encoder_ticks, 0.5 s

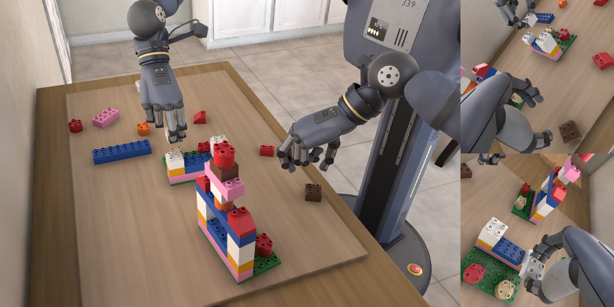R joints 94 40 -100 81 117 -53 -40, 598 -129 112, -1 0 -100, 30 95 -1, 25, tips 15 27 124, 24 67 125, 6 67 125, -10 41 57, -21 41 52. L joints 62 50 -66 130 57 -73 36, 440 98 102, -1 0 -100, -77 64 1, 44, tips 15 -17 124, 23 -76 125, 6 -76 125, -10 -40 66, -21 -39 59. Torso joints 629. Base. Camera 902 474 576, -47 -63 -62, -81 59 1
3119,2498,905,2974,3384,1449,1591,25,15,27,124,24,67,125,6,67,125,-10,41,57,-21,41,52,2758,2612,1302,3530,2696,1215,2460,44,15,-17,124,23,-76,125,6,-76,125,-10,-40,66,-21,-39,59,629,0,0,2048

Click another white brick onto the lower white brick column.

3104,2428,901,2905,3394,1465,1584,10,19,62,109,21,48,119,5,49,118,-10,43,55,-21,41,51,2757,2613,1302,3530,2696,1216,2459,44,15,-18,124,23,-77,125,6,-76,125,-10,-40,66,-21,-39,59,630,0,0,2048
